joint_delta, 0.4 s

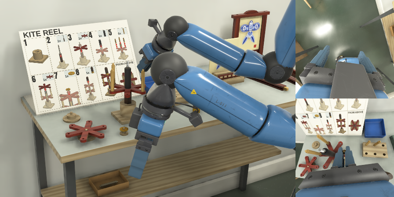R joints 9 10 105 -25 -80 -145, 577 -392 175, 45 -50 -74, -74 -67 0, 10. L joints -5 15 104 1 -104 -3, 561 171 154, 26 -4 -97, -14 -99 0, 94. Torso joints 687. Base. Camera 525 1033 675, 2 -92 -40, -100 -3 1

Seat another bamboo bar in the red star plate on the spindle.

R499499500499500501518 B500500500
